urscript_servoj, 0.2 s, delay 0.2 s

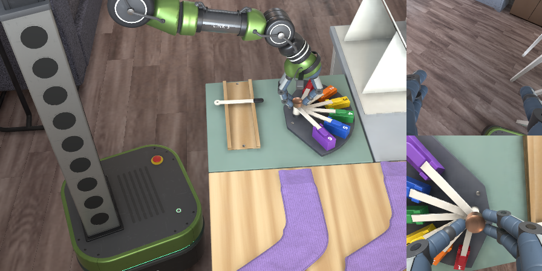R joints 17 -1 78 -10 -40 -164, 478 -353 846, -3 2 -100, -88 46 4, 22, tips 0 -20 145, 12 20 146, -12 19 146. L joints 75 -20 108 54 -110 17, 311 420 991, 69 13 -71, 18 -98 0, 126, tips 0 75 145, 12 -74 147, -12 -74 147. Torso joints 819. Base. Camera -58 -1256 1780, 20 67 -71, 93 -35 -7
servoj([0.2946, -0.0161, 1.3594, -0.1756, -0.6979, -2.8538]) # right
rq_move(210) # right
set_thumb([0.000, -0.020, 0.145]) # right
set_index([0.012, 0.020, 0.146]) # right
set_middle([-0.012, 0.019, 0.146]) # right
servoj([1.3162, -0.3469, 1.8919, 0.9415, -1.9203, 0.3020]) # left
rq_move(0) # left
set_thumb([0.000, 0.075, 0.145]) # left
set_index([0.012, -0.074, 0.147]) # left
set_middle([-0.012, -0.074, 0.147]) # left
set_torso([0.819])
set_base([0.000, 0.000, 0.0000])

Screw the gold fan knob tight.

servoj([0.2024, 0.0391, 1.2953, -0.6215, -0.9905, -1.9708]) # right
rq_move(245) # right
set_thumb([0.000, -0.004, 0.139]) # right
set_index([0.012, 0.007, 0.142]) # right
set_middle([-0.012, 0.007, 0.142]) # right
set_base([0.000, 0.000, 0.0001])
